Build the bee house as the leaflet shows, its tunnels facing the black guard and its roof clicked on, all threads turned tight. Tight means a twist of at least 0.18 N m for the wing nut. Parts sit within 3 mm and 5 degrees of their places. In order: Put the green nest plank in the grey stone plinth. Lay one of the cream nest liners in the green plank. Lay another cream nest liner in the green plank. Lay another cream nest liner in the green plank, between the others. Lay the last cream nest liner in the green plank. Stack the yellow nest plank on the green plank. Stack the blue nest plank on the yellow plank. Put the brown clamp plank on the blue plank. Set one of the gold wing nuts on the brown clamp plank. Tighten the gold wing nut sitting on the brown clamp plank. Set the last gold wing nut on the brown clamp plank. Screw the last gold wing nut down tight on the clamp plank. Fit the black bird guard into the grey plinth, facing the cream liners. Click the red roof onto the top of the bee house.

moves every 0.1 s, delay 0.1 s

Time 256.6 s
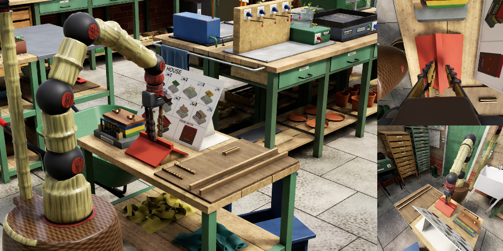C521 R467712774500600500573500568030e415593698

hold
hold
R500498499500500500470
hold
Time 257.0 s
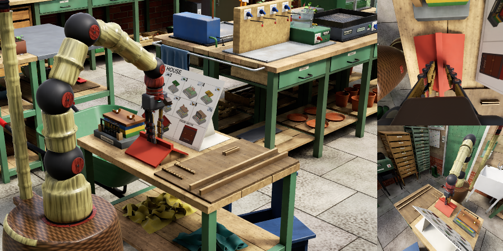C521 R467714774500600500573500568030e416593698

hold
hold
hold
hold
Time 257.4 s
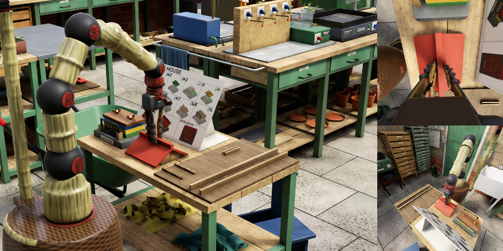C521 R467714774500600500573500568021e416593699

hold
hold
hold
hold
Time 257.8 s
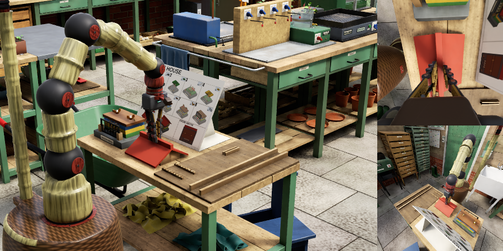C521 R467714774500600500573500568016e416593699

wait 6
R500486499
R499471501
R494452508
R488442515
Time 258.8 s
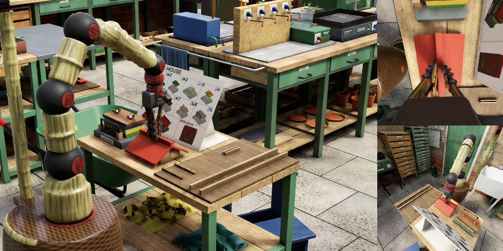C521 R467709775500600500573500568015e415592697

R481441525
R474448534
R468458542
R465466547
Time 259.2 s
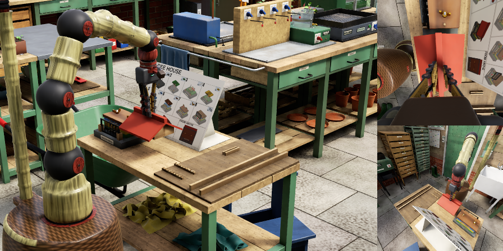C521 R460687783501600500573500568015e411590696

R462474550
R460481552501501500500
R459488553
R459494552
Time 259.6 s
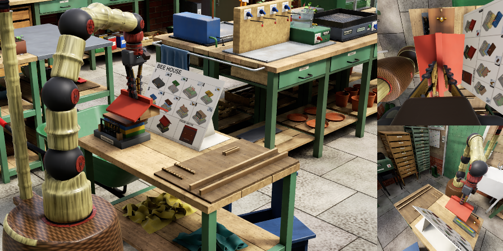C521 R445677804501600500574500568015e410591706

R461502550
R464510545
R475517531501500501500
R486518517
